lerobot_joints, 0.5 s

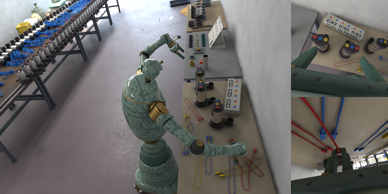R joints 55 58 -63 58 147 -87 104, 496 -387 61, 7 68 -73, -99 10 0, 12. L joints 104 77 -55 117 130 -107 57, 454 345 477, 60 -22 -77, -34 -94 1, 110. Torso joints 334. Base. Camera -113 -1324 1428, 8 79 -61, 96 -23 -17
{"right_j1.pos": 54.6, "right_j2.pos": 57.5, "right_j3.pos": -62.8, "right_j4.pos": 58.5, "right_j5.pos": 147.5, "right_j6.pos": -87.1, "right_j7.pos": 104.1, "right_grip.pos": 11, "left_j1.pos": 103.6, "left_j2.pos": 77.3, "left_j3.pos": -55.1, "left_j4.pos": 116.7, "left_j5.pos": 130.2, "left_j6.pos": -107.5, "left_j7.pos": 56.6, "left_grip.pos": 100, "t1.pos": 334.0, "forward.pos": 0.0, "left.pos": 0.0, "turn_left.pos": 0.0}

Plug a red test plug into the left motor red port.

{"right_j1.pos": 52.7, "right_j2.pos": 51.7, "right_j3.pos": -63.2, "right_j4.pos": 47.9, "right_j5.pos": 150.3, "right_j6.pos": -100.5, "right_j7.pos": 92.4, "right_grip.pos": 20, "left_j1.pos": 103.6, "left_j2.pos": 77.3, "left_j3.pos": -55.1, "left_j4.pos": 116.7, "left_j5.pos": 130.2, "left_j6.pos": -107.5, "left_j7.pos": 56.6, "left_grip.pos": 100, "t1.pos": 334.0, "forward.pos": 0.0, "left.pos": 0.0, "turn_left.pos": 0.0}
